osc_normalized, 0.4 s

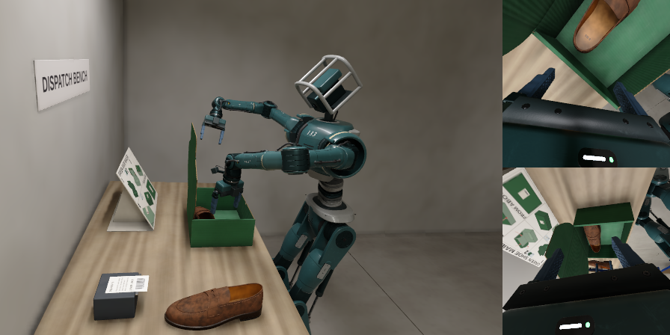R 489 -382 342, 18 47 -86, -98 -1 -21, 90. L 471 112 176, 10 -15 -98, -85 -53 0, 110. Base. Camera 687 1341 733, -23 -93 -29, -97 21 10

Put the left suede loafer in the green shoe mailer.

[0.000, 0.000, 0.000, 0.000, 0.000, 0.000, -0.64, -0.017, 0.654, -0.040, -0.002, 0.000, 0.564, -1.00, 0.000, 0.000, 0.000]
